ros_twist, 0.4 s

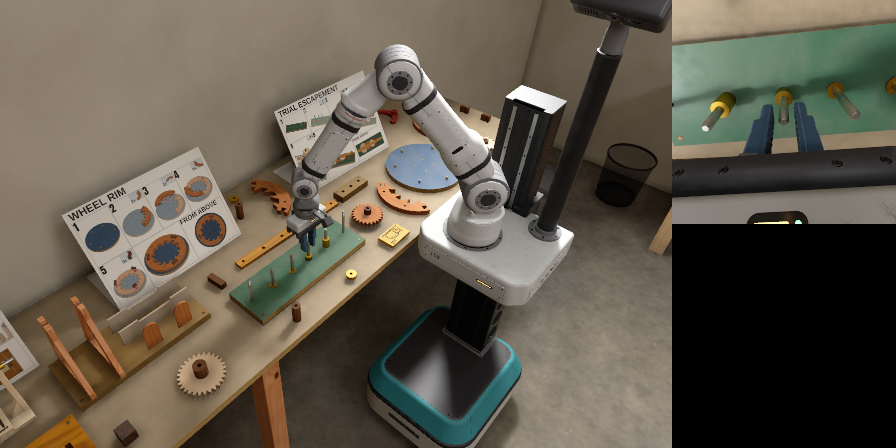R 377 -340 59, 0 0 -100, 100 -1 0, 21. Base. Camera 1116 444 1113, -55 -50 -67, -67 74 0

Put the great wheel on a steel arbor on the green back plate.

twist: {linear: {x: 0.046, y: 0.011, z: 0.079}, angular: {x: 0.00, y: 0.00, z: 0.00}}
gripper: {position: 0.024}
cmd_vel: {linear: {x: 0.000, y: 0.000}, angular: {z: 0.000}}
